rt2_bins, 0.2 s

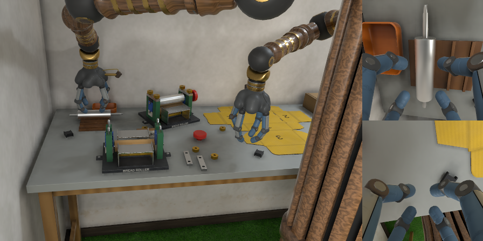R 360 31 89, 3 0 -100, -92 -40 -3, 41, tips 0 -31 179, 31 0 179, 0 30 179, -30 0 179. L 808 518 70, 12 -3 -99, -81 -58 -8, 76, tips 0 48 179, 48 0 179, 0 -48 179, -48 0 179. Base. Camera -489 649 594, 84 -35 -41, -36 -93 6

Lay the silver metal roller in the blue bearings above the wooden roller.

0 121 97 109 128 130 163 201 128 128 128 128 128 128 128 128 128 128 128 128 128 128 128 128 128 128 156 128 128 128 128 128 128 128 128 128 128 128 128 128 128 128
